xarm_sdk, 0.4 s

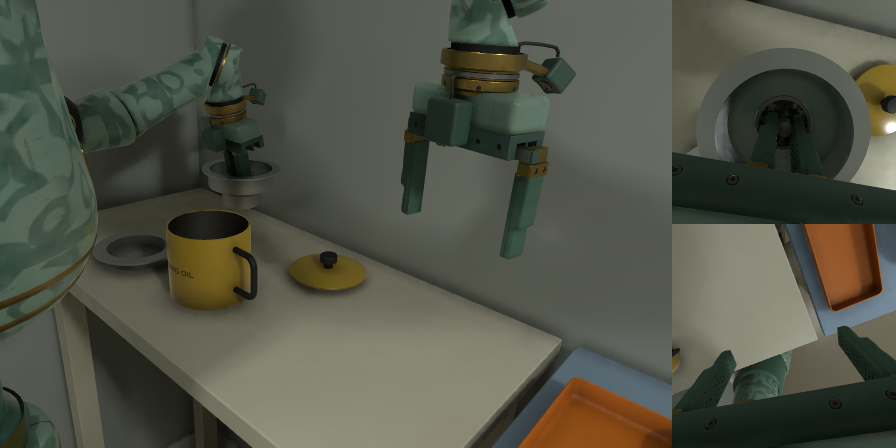R 416 -228 246, 0 0 -100, 0 -100 0, 110. L 461 289 130, 20 3 -98, 16 -99 0, 14. Base. Camera 42 -514 417, 58 73 -37, 79 -61 6
right.set_servo_cartesian([416.3, -228.2, 245.5, -180.0, 0.1, 0.0])
right.set_gripper_position(850)
left.set_servo_cartesian([461.3, 288.7, 129.6, 179.9, -11.9, 9.4])
left.set_gripper_position(111)
base.move(0.0, 0.0, 0.0)

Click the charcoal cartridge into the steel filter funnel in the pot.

right.set_servo_cartesian([416.2, -227.9, 245.7, -180.0, 0.0, 0.0])
left.set_servo_cartesian([399.7, 227.4, 169.3, 179.5, -11.4, 0.5])
left.set_gripper_position(0)
base.move(0.1, -0.2, 0.0)
